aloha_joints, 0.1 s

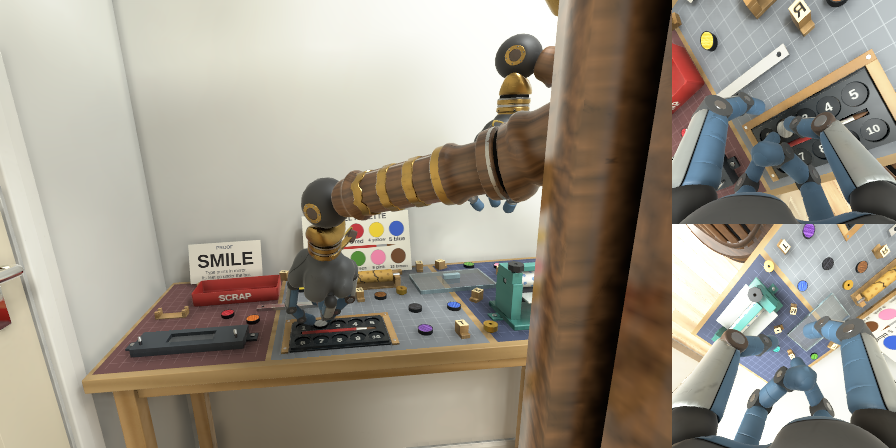R joints 80 43 -98 125 45 -108 52, 509 -288 233, 4 3 -100, 98 -19 3, 33, tips 0 -25 179, 50 0 179, 0 28 179, 26 0 114. L joints -94 49 127 107 -23 -58 49, 540 114 28, 39 0 -92, 0 -100 0, 16, tips 0 13 178, 50 0 179, 0 -22 176, 26 0 114. Torso joints 537. Camera -128 247 402, 94 -25 -25, -27 -96 -6
[-1.642, 0.858, 2.223, 1.868, -0.403, -1.004, 0.862, 0.08, 0.000, 0.013, 0.178, 0.050, 0.000, 0.179, 0.000, -0.022, 0.176, 0.026, 0.000, 0.114, 1.390, 0.748, -1.709, 2.181, 0.792, -1.876, 0.901, 0.17, 0.000, -0.025, 0.179, 0.050, 0.000, 0.179, 0.000, 0.028, 0.179, 0.026, 0.000, 0.114, 0.537]

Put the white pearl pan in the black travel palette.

[-1.642, 0.858, 2.223, 1.868, -0.403, -1.004, 0.863, 0.11, 0.000, 0.017, 0.178, 0.049, 0.000, 0.179, 0.000, -0.025, 0.176, 0.026, 0.000, 0.114, 1.390, 0.748, -1.709, 2.181, 0.792, -1.876, 0.901, 0.17, 0.000, -0.025, 0.179, 0.050, 0.000, 0.179, 0.000, 0.028, 0.179, 0.026, 0.000, 0.114, 0.537]
